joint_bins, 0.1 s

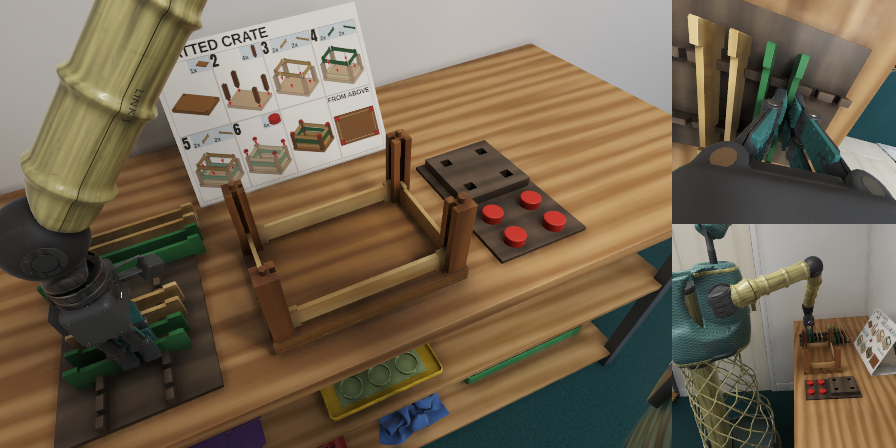R joints 104 -10 46 88 111 46 9, 639 244 844, 0 0 -100, -97 26 0, 6. Torso joints 754. Base. Camera 213 162 1361, 60 -37 -71, -60 -79 -9

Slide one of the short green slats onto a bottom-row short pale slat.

130 128 129 129 130 128 128 1 128 128 128 128
